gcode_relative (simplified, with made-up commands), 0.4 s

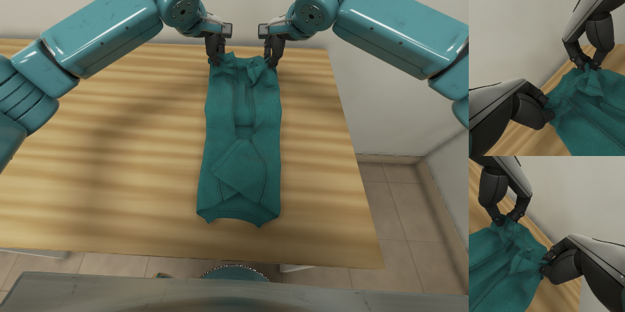R 643 -67 922, 2 6 -100, 98 18 3, 0, tips 16 46 121, 22 59 126, 4 52 123. L 645 70 923, 3 -7 -100, -98 19 -4, 0, tips 17 -44 122, 21 -60 125, 5 -58 125. Base. Camera 168 3 1267, 51 2 -86, 5 -100 0

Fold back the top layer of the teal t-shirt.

T1 G91 G1 X-15.4 Y-0.3 Z15.7 A0.5 B-1.1 C0.5 S0.0
T2 G91 G1 X-15.7 Y0.1 Z15.9 A0.0 B-1.0 C0.0 S0.0
